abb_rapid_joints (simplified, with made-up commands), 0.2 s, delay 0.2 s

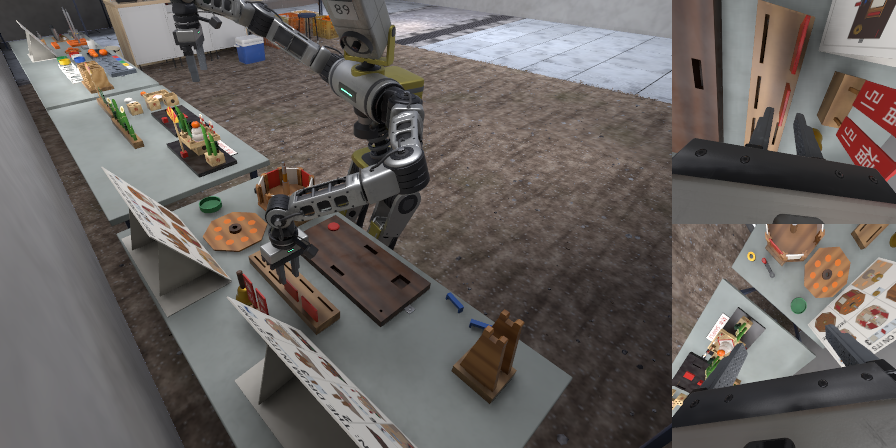R joints 127 26 -104 57 117 -110 52, 510 -210 472, 0 0 -100, 34 94 0, 110. L joints 92 61 -110 87 92 -71 -49, 466 371 107, 0 0 -100, 97 25 0, 29. Torso joints 436. Base. Camera 623 1008 800, -33 -70 -63, -90 43 -1
T_ROB_R: MoveAbsJ [127.2,25.9,-104.3,56.9,117.0,-110.3,51.7], v10, fine, tool0;
T_ROB_R: g_MoveTo 110.0;
T_ROB_L: MoveAbsJ [91.5,61.0,-110.1,87.5,91.7,-71.0,-49.3], v10, fine, tool0;
T_ROB_L: g_MoveTo 28.9;
Set_torso [436.0];
Set_base [0.0,0.0,0.0];

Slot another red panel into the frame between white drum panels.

T_ROB_R: MoveAbsJ [127.2,25.8,-104.3,56.7,117.0,-110.3,51.7], v10, fine, tool0;
T_ROB_L: MoveAbsJ [89.7,60.4,-110.3,86.6,91.0,-69.2,-49.3], v40, fine, tool0;
